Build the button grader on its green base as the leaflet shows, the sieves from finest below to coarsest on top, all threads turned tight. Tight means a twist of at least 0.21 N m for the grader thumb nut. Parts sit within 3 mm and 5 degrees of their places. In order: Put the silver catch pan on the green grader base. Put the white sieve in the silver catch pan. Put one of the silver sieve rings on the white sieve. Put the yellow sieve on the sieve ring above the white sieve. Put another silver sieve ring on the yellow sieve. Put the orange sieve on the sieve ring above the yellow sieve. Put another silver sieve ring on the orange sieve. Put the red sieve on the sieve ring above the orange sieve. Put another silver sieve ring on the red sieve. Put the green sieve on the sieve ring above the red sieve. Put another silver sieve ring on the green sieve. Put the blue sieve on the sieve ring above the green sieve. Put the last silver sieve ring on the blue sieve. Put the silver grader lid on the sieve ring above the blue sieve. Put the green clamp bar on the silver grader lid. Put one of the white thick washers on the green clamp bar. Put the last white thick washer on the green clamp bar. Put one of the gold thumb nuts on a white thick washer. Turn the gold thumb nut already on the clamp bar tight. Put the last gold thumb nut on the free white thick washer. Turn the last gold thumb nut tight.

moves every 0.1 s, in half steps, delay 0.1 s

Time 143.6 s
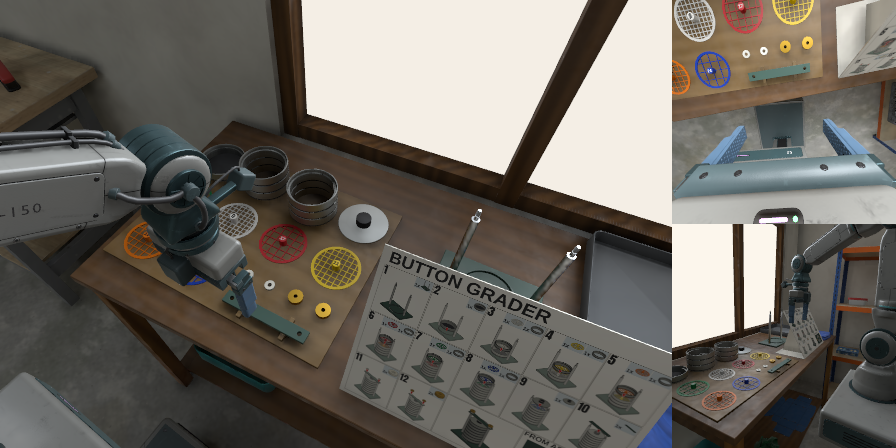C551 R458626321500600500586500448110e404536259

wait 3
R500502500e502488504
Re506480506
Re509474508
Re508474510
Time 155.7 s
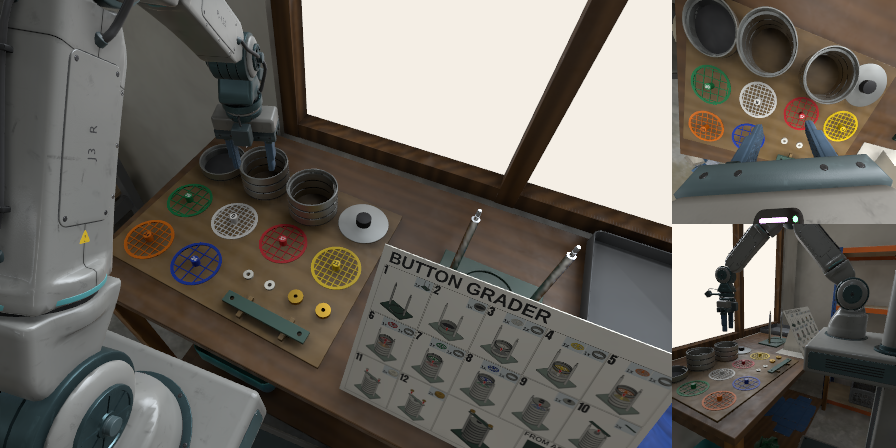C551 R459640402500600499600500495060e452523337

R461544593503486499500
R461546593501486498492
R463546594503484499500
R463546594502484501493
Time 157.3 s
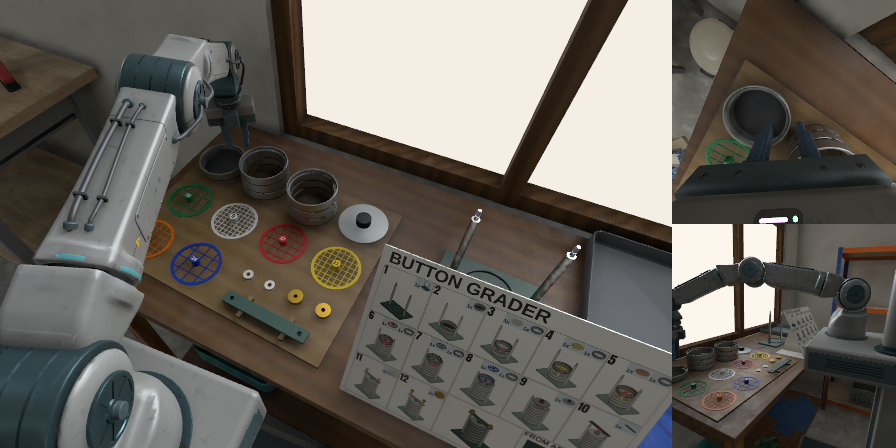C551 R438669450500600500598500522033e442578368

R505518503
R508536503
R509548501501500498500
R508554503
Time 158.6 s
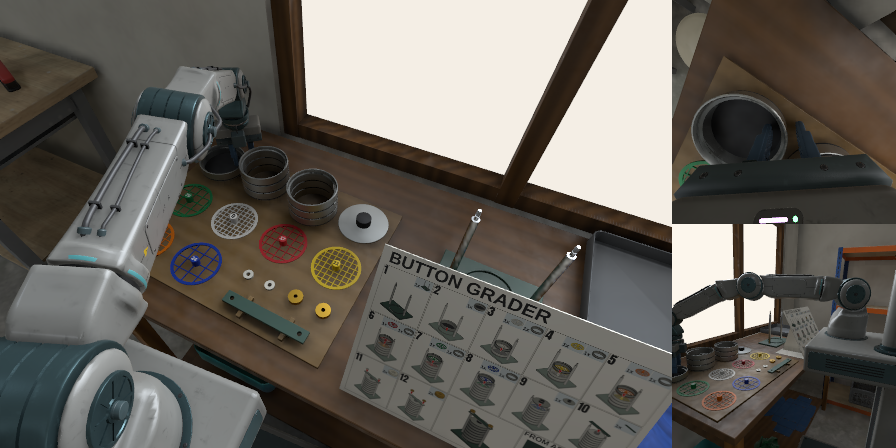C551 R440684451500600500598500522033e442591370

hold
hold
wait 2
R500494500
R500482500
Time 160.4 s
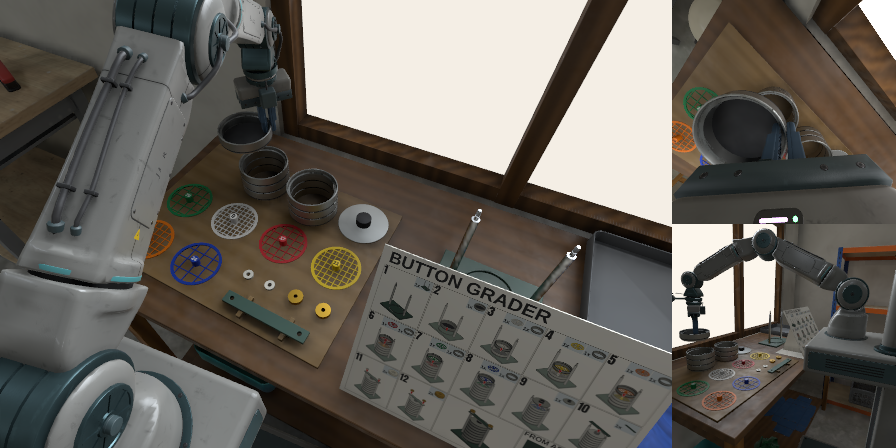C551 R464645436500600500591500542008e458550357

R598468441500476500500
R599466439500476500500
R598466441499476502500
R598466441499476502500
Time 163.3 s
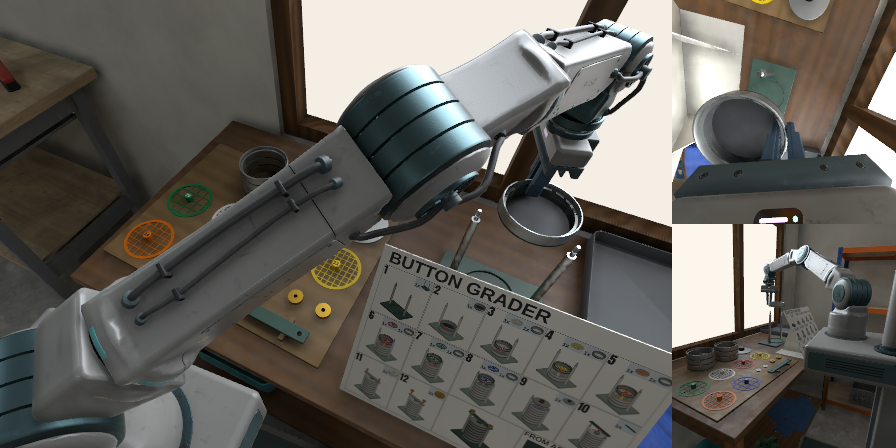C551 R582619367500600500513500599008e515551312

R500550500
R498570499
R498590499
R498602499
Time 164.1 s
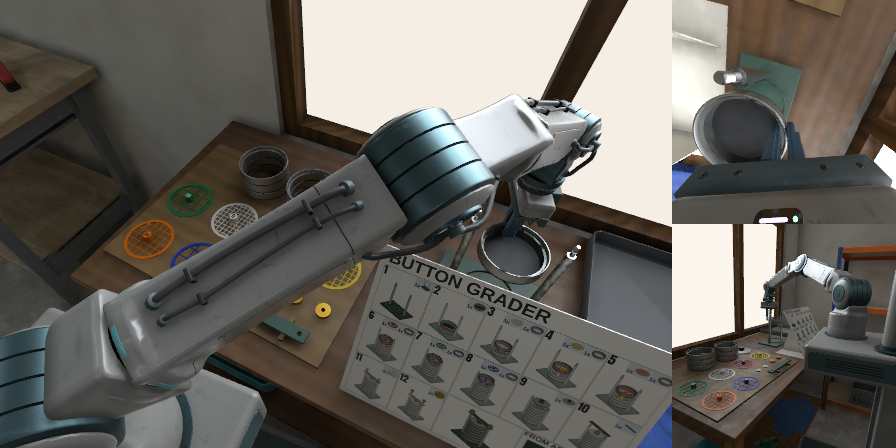C551 R582650367499600500513500599008e519562313

R498596499
R498584499
R498560499
R500538500
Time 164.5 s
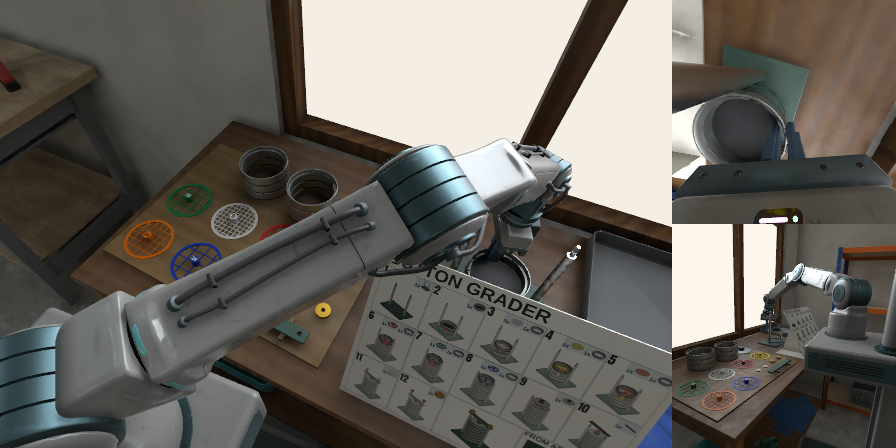C551 R582670366499600500513500599008e522573315

R500516500
hold
hold
R500498500
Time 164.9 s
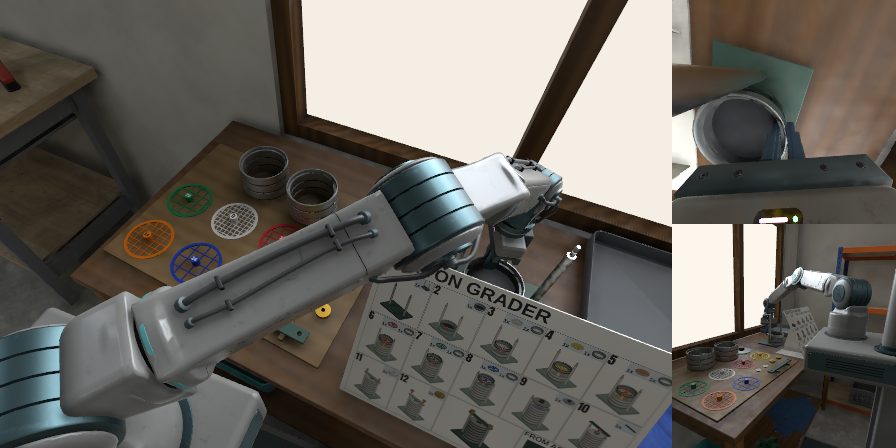C551 R582675366500600500513500599008e522577316

hold
R500504500
R500516500
R500526500
R500528500
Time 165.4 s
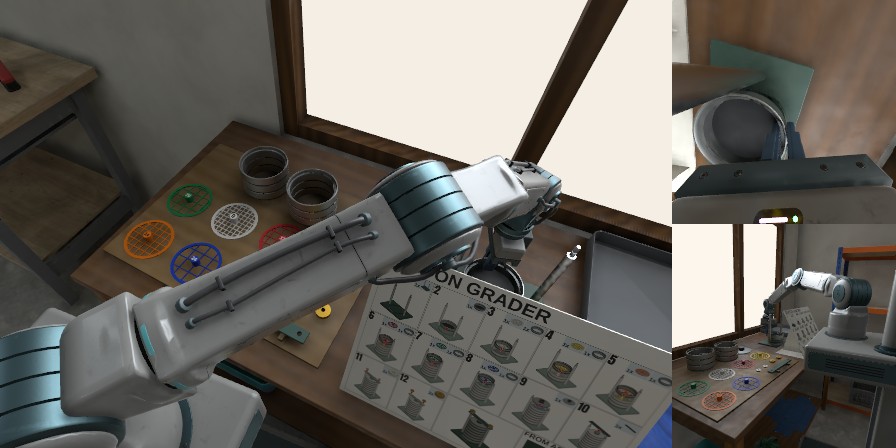C551 R582677366499600500513500599008e522578316

R502524501
R500520500
R500514500
R500506500
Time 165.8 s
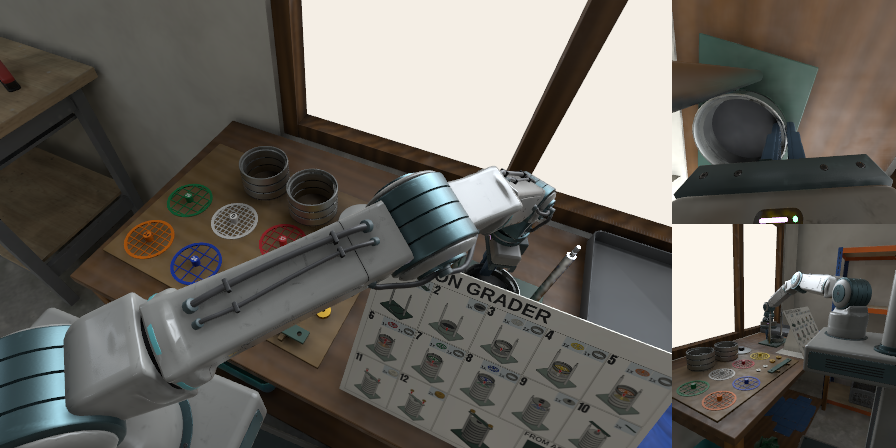C551 R582682367500600500513500599008e522582317

hold
hold
R500504500501498498520
hold
R500504500500500500500
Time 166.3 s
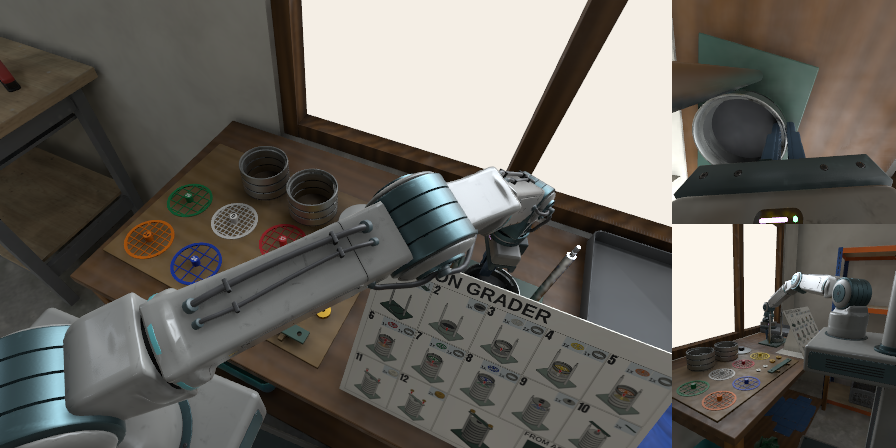C551 R582682367500600500513500599008e522582317

hold
hold
hold
hold
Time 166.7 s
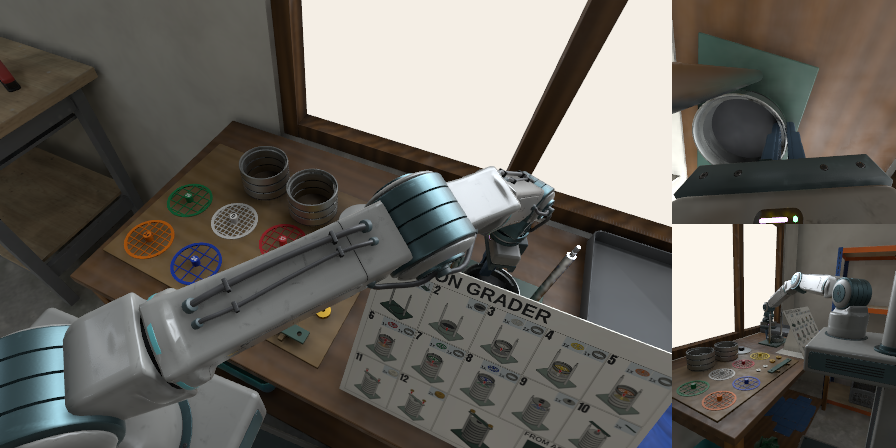C551 R582682367500600500513500599012e522583317

hold
R500492500
R500482500
R500458500
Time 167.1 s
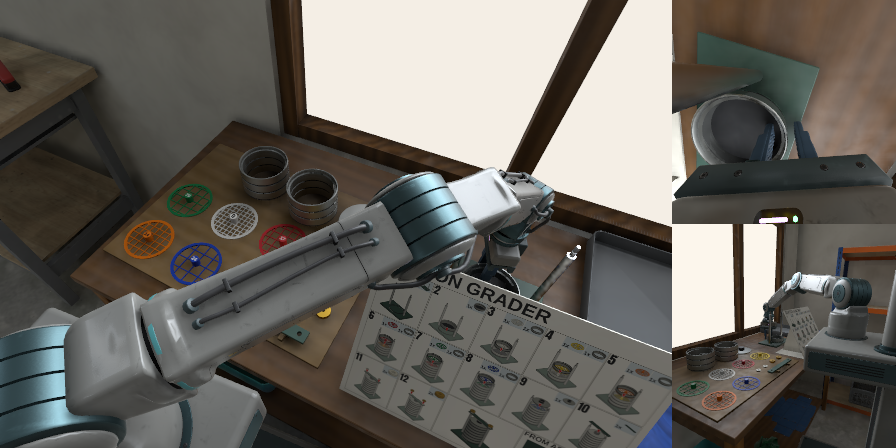C551 R582682367500600500513500599028e522583317

R498430499
R500406500
R500392500
R500386500
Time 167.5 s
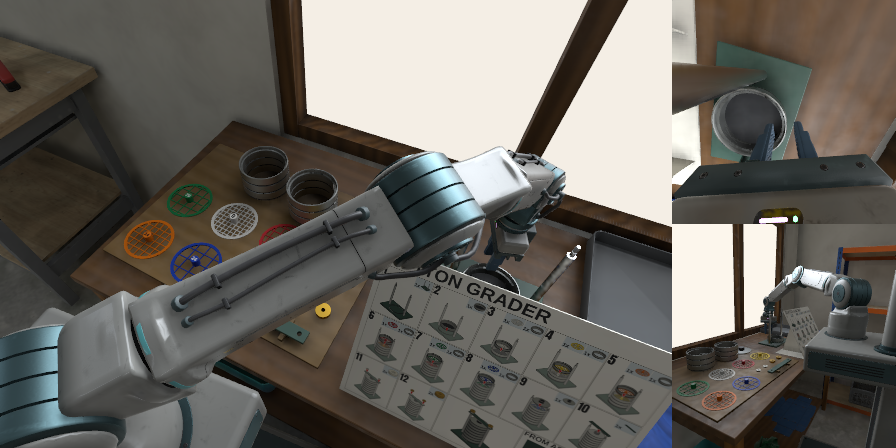C551 R582670367500600500513500599028e521573315

R499384502
R500384500e487446483
R500384500
R493386500500502500500
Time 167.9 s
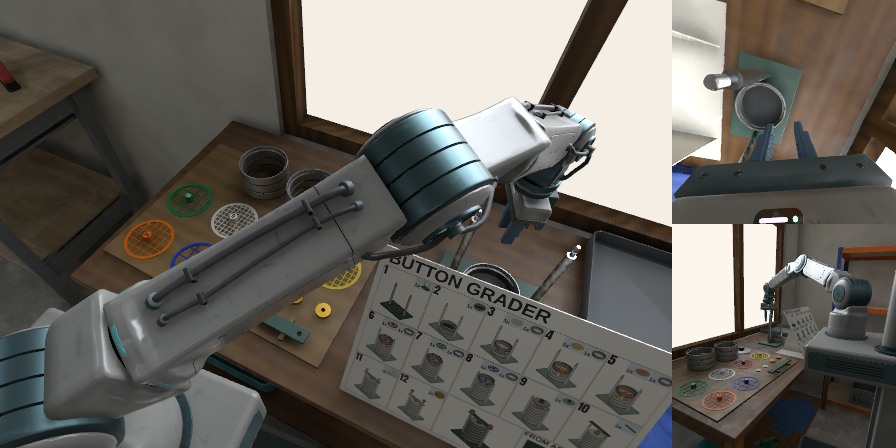C551 R582646367500600500513500599028e518560313

R480388506500504500500
R454408514500510500500
R426438520500518500500
R401474526499522502503
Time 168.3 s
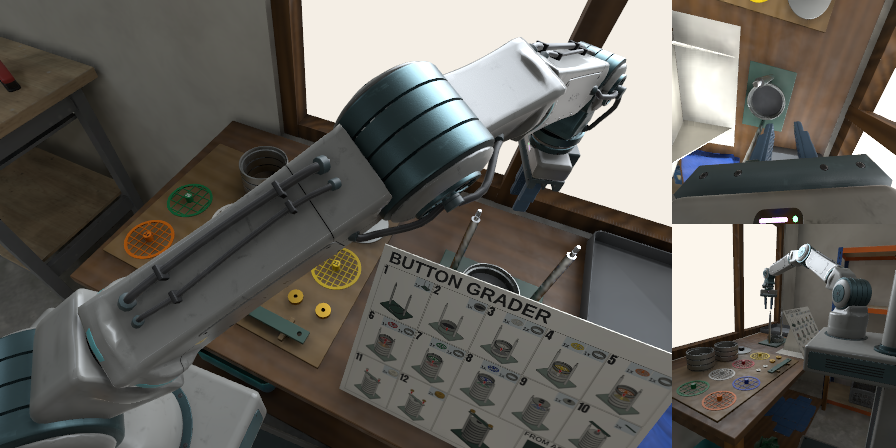C551 R578624368501600500516500599028e513548310

R390502529499524502500
R390518529501526503500
R392522527500526500500
R392522527500526500500
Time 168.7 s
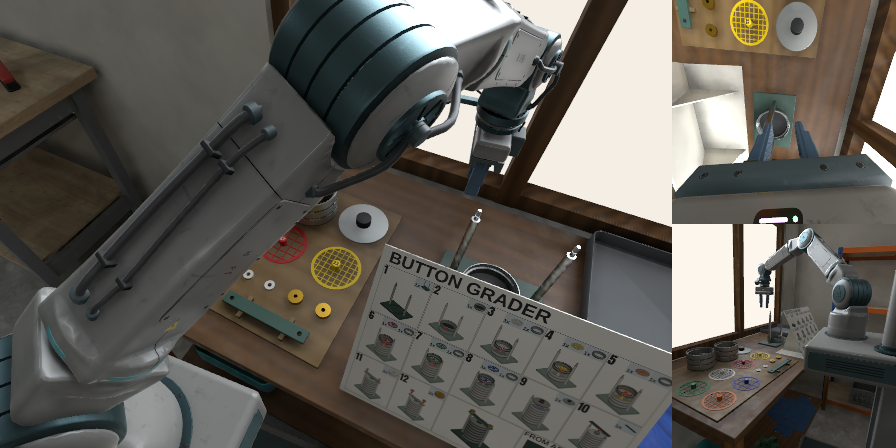C551 R557623373500600500532500595031e503534311

R388524529500524500500
R390528529499524502503
R392530527500524500500
R393530528500526500500
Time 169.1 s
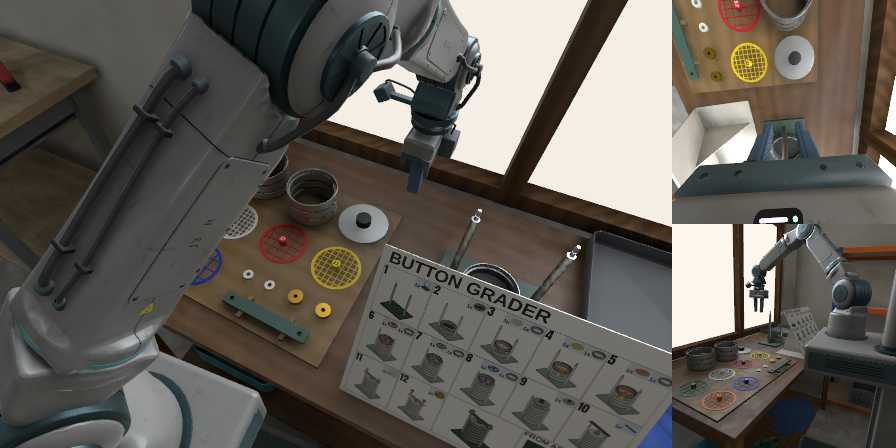C551 R534628378500600500548500587034e493526314

R392530530502524501500
R393534528501524503500
R394536526499524502500
R394538526500524500503
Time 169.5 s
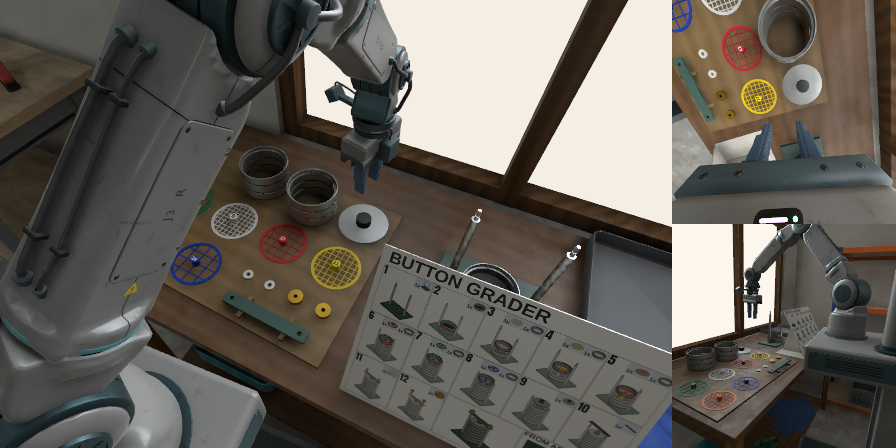C551 R513635383500600500563500578034e484523320

R393538528500524500500
R394540526500524500500
R396542527500524500500
R396544527500524500500
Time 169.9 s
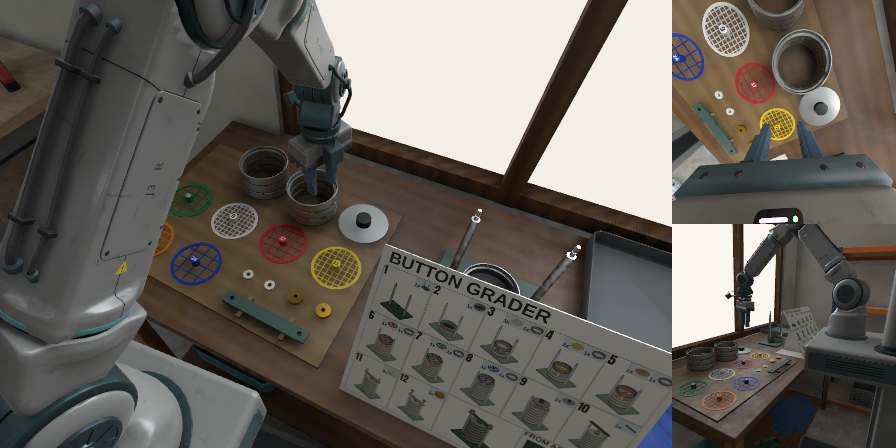C551 R491642389500600500575500566037e474523328

R396544527500524500500
R396544527500524500503
R397544526500524500500
R397542526500522500503
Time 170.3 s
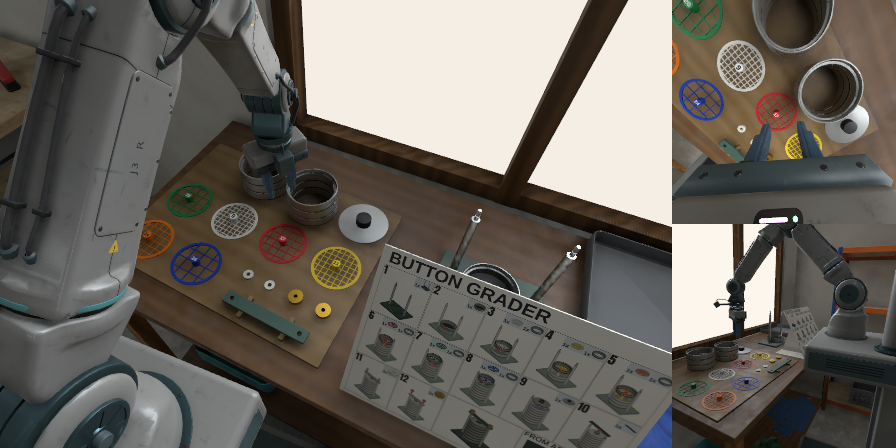C551 R470652394500600500586500552038e463526337

R397544526500522500500
R401546526502522501500
R414550522500520500500
R436546517500514500500
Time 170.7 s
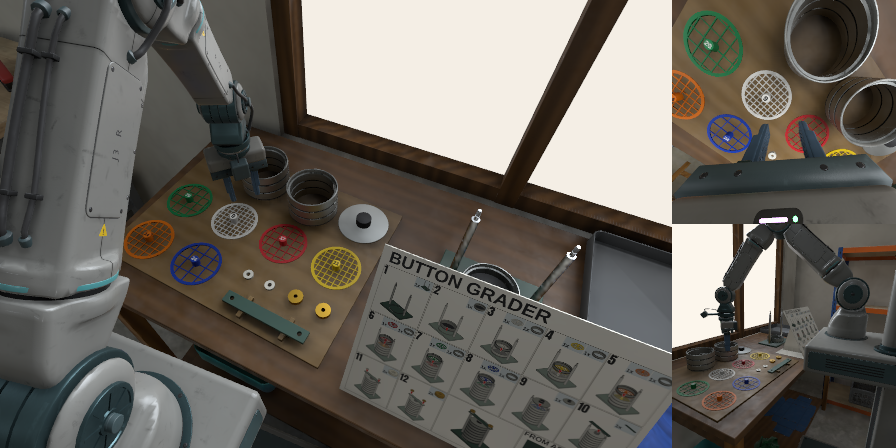C551 R449661399500600500593500537041e450532346

R464540508500508500500
R486526503
hold
hold
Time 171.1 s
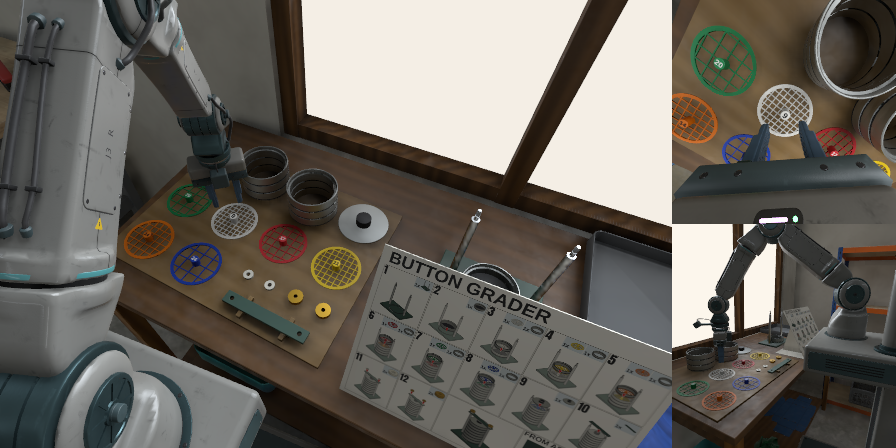C551 R440669401500600499595500531041e444538352

hold
hold
R502508501
R502518501
R503534499
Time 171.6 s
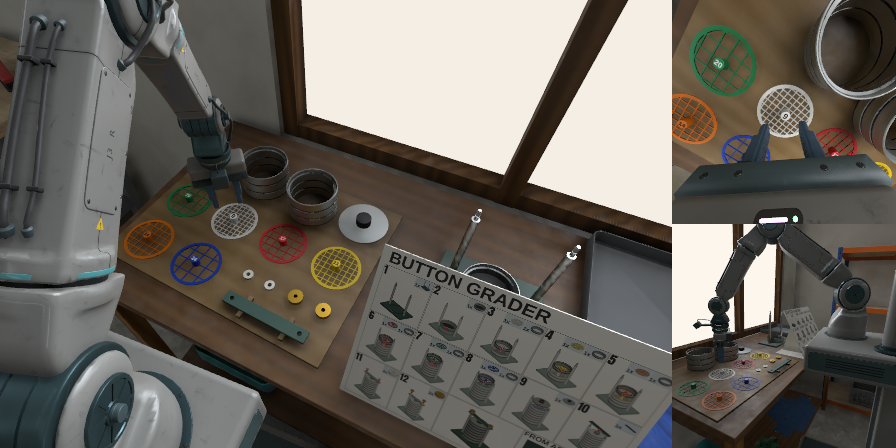C551 R440669401500600500595500531041e444538352

R503548499
R503554499502502501500
R503554499
R503540499
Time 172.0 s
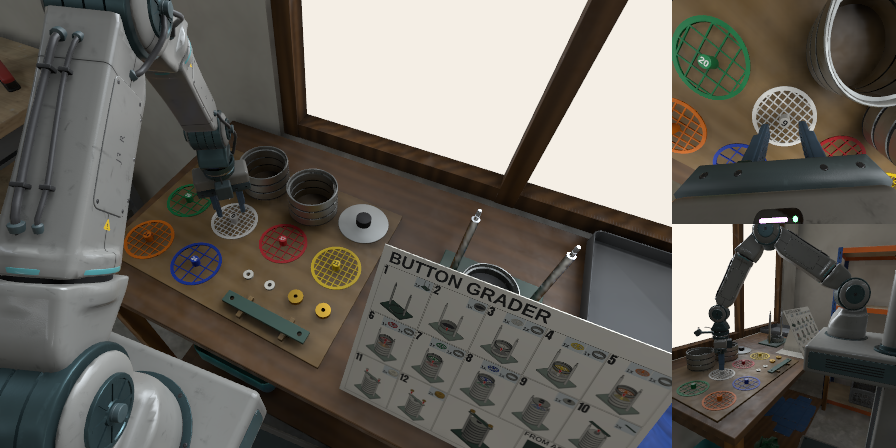C551 R440678401500600500595500530041e444544356

R502526501
hold
R500504500
hold
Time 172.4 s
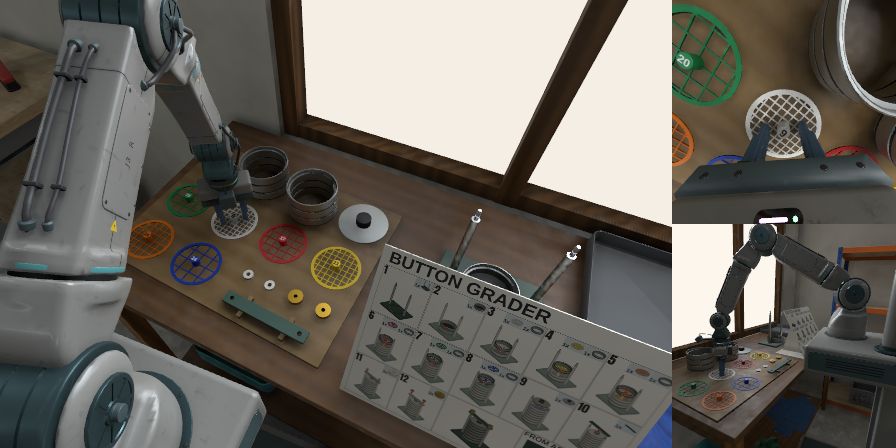C551 R441684401500600500595500530041e445549358

hold
R498500499500500500460
hold
hold
hold
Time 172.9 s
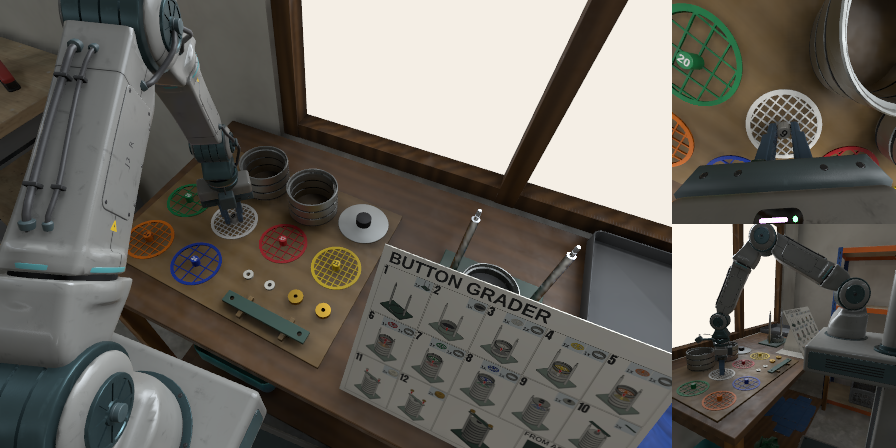C551 R441684401500600500595500530017e444549358

R502492501
R503478499
R512458496
R528436489
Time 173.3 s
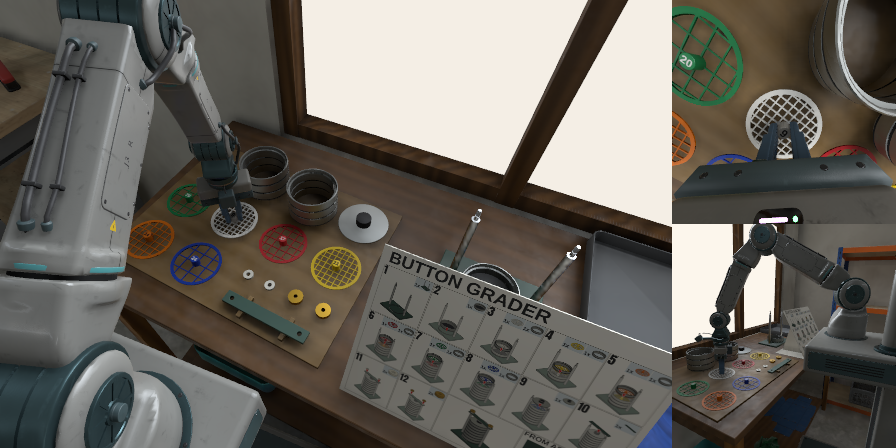C551 R441683401500600500595500530017e444548358

R554424482
R576424472
R591432467
R597434466
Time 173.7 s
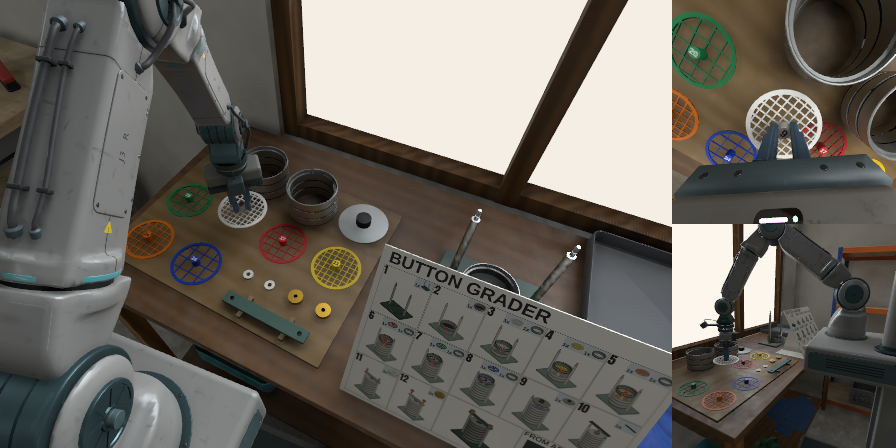C551 R450669398500600501595500530017e451536350

R597436466
R597434466
R597436466
R597438466
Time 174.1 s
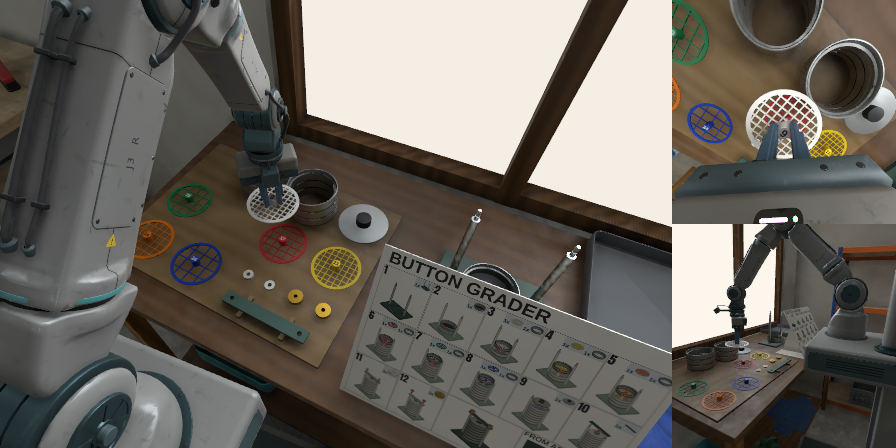C551 R470656391500600501595500530017e462527338

R599442465
R599442465
R600444463
R603448463
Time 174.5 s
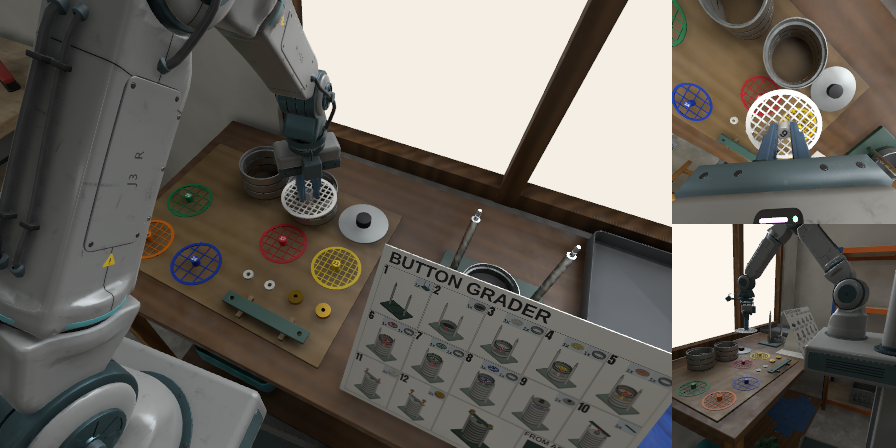C551 R490643384500600500595500530017e471521327

R605452464
R605454464
R606456462
R607458460498500499500
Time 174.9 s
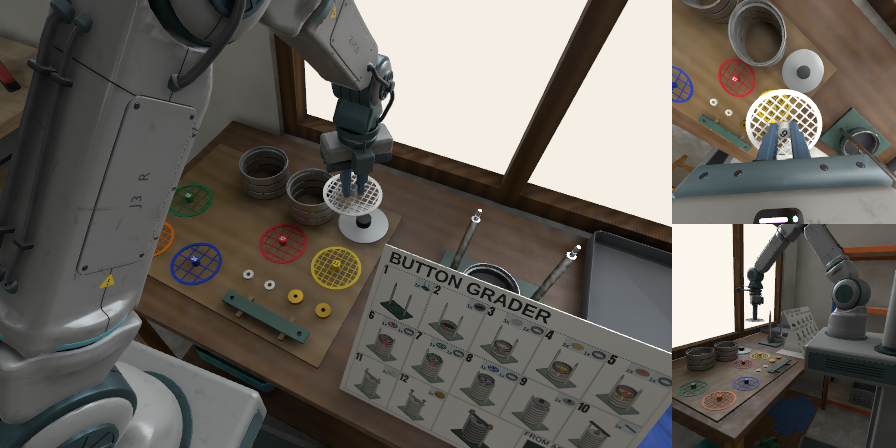C551 R511633377500600500595500530017e478518318

R607462460
R607464460
R609466462
R609466462
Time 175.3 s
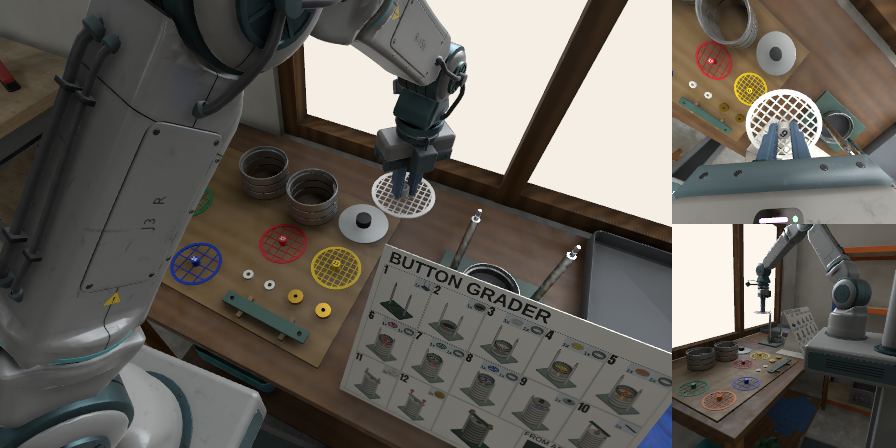C551 R533625369500600500595500530017e485520312

R609466462
R609466462
R610466460
R610468460
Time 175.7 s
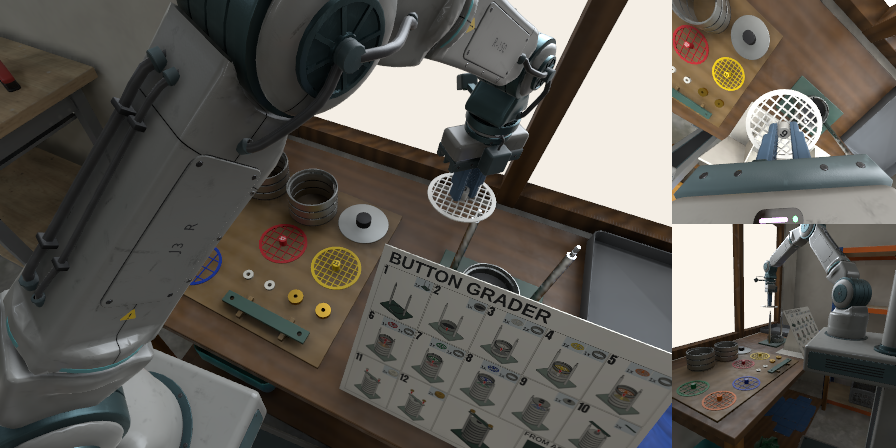C551 R555618362500600500595500530017e494525309

R601488462
R590522469
R566564477
R533598488
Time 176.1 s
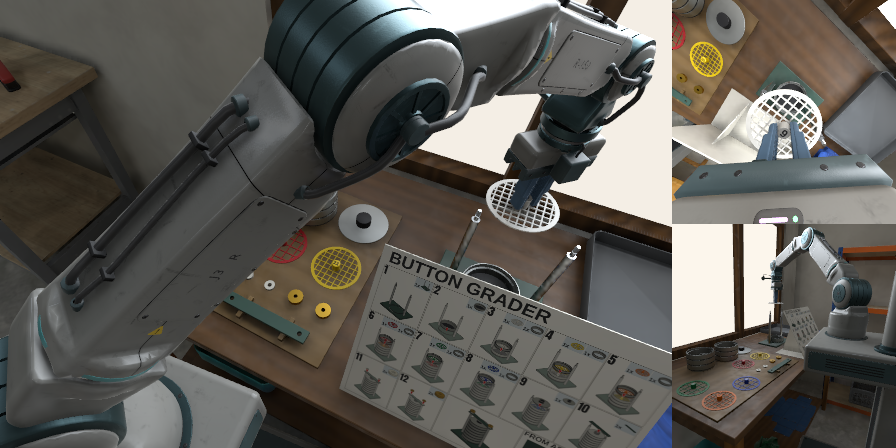C551 R576616354499600500595501530017e505535308

R509614496
R497620501
R497620501
R499622502
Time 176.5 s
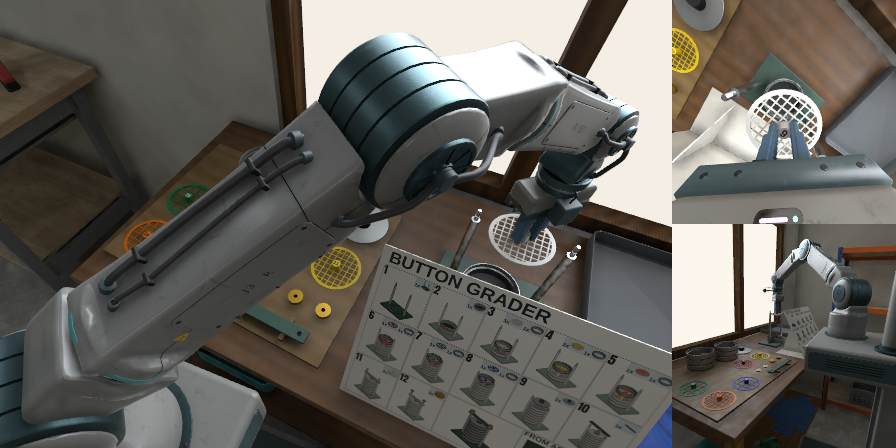C551 R580637353500600500595500530017e512545310

R500616500
R500608500
R500586500
R500560500
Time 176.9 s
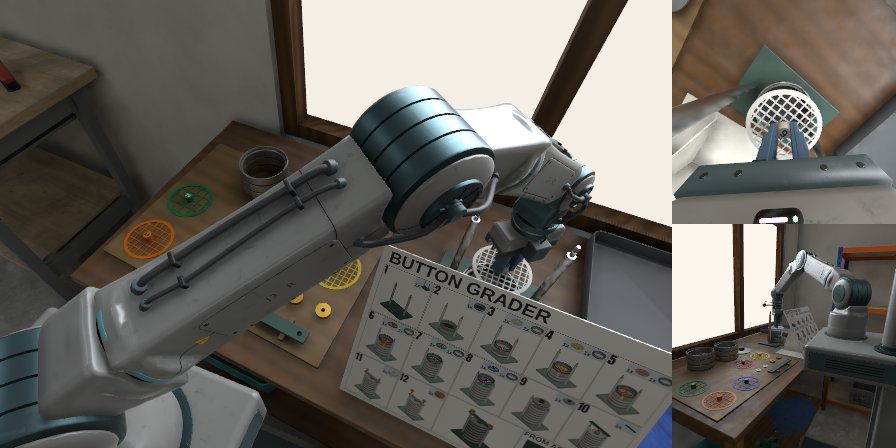C551 R580661353499600500595501530017e517557312

R498532499
R498514499
hold
hold
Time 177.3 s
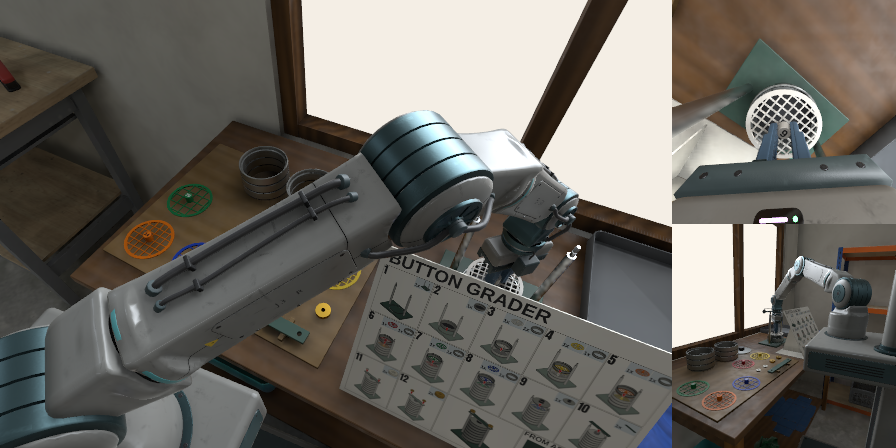C551 R580670353500600500595500530017e519562313

hold
R498510499
R498522499
R498530499
R500530500
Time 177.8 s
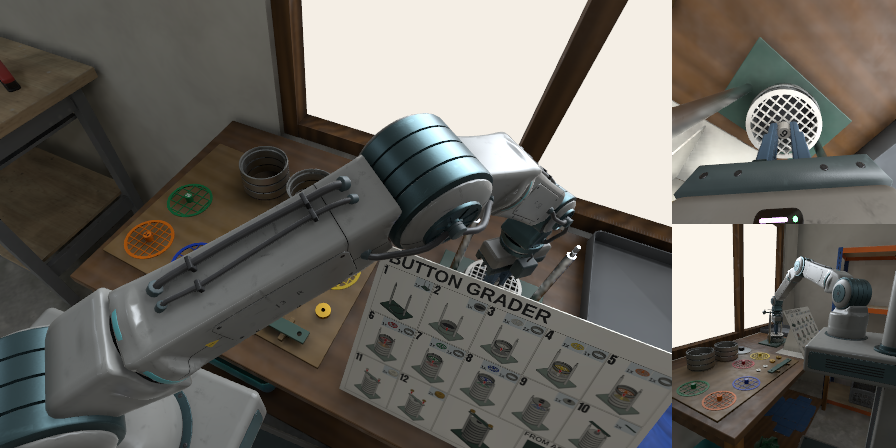C551 R580672353500600500595500530017e519563314

R500524500
R500520500
R500512500
hold
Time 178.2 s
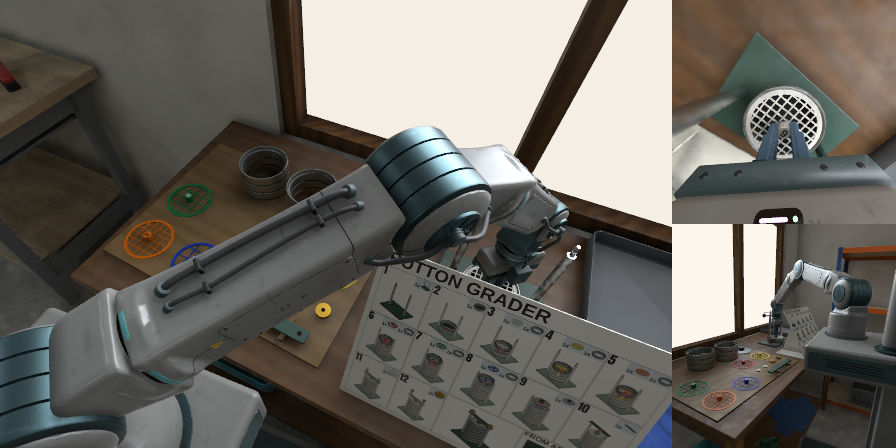C551 R580677353500600500595500530017e520567314

hold
R500500500500498500519
hold
R500500500500500500500
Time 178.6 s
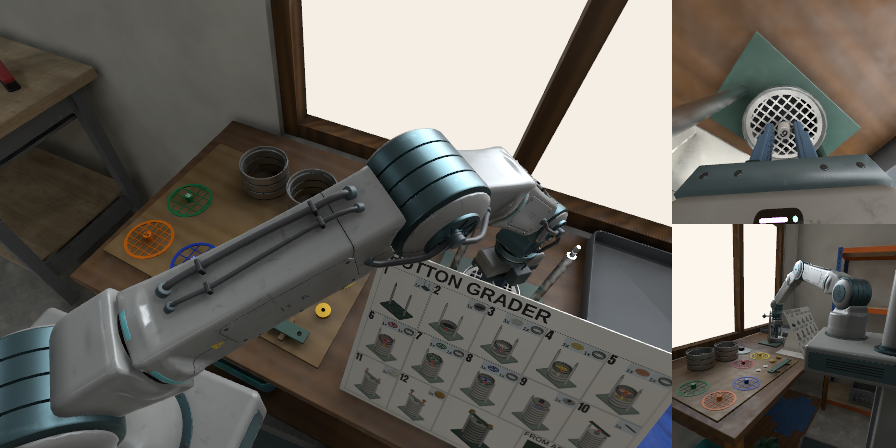C551 R580677353500600500595500530036e520567314

hold
R500494500
R500482500
R500458500
R500430500
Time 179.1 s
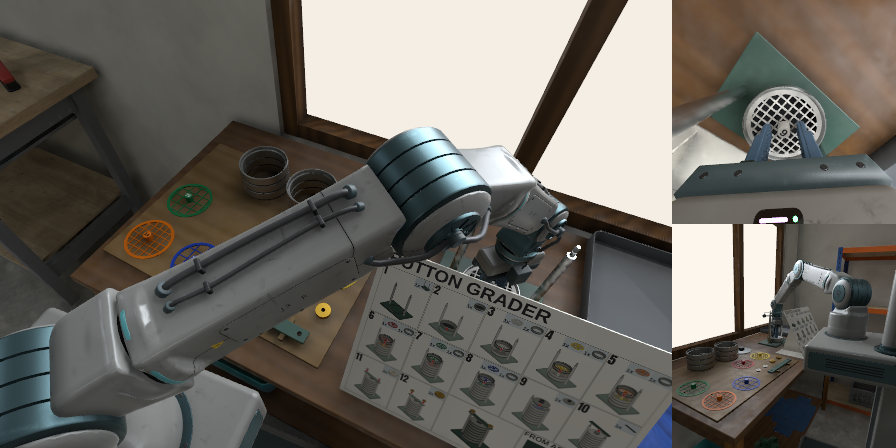C551 R580676353500600500595500530036e520566314

R500408500
R500394500
R500386500
R500384500
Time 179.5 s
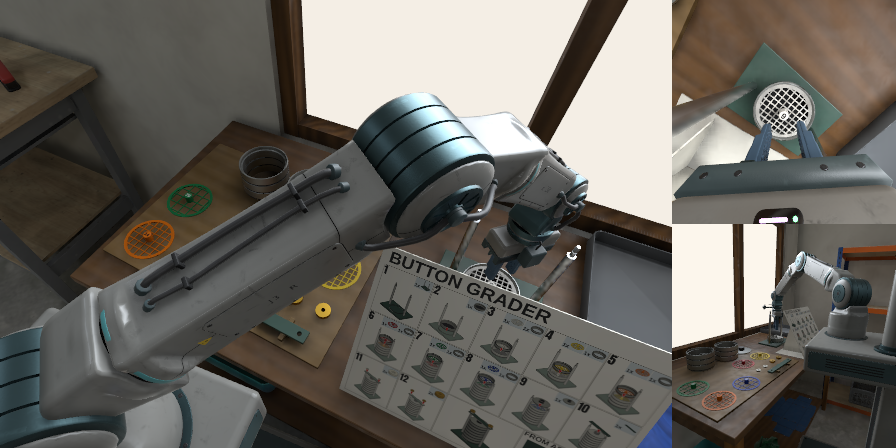C551 R580659353500600500595500530036e517555312

R497384501
R496386502
R485392512500494500500
R469402528500488500500
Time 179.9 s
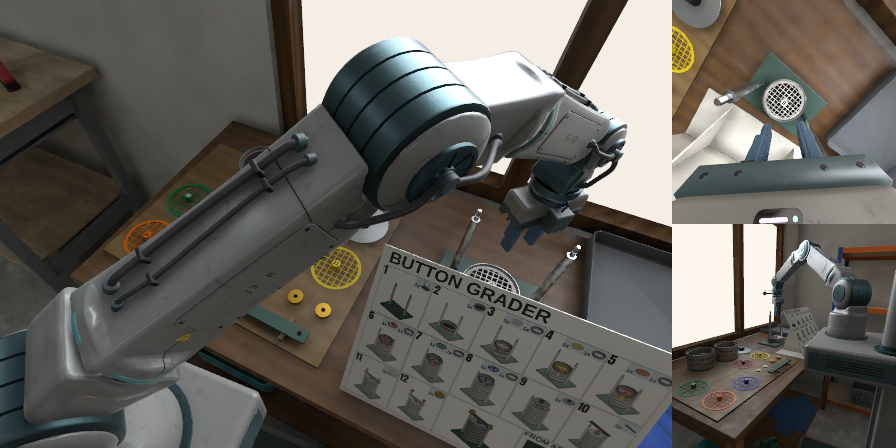C551 R580636353500600500595500530036e511543309

R445428546500480500500
R427464561500474500500
R416496570499470502500
R412512573499468502500
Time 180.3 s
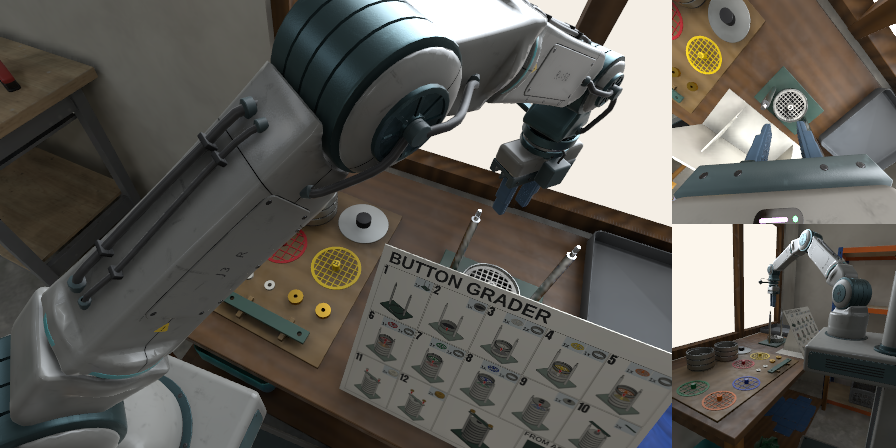C551 R570621361500600500591500542036e504534310

R411520574500468500500
R412520573500468500500
R412522573500468500500
R414524571500468500500
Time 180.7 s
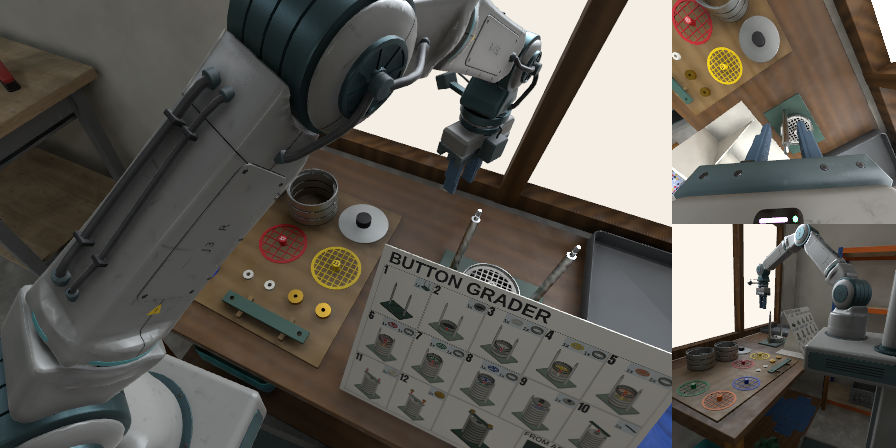C551 R552624375500600500579500561036e497531316

R414524571500470500497
R414526571500470500497
R414528571500470500497
R414532571500468500500
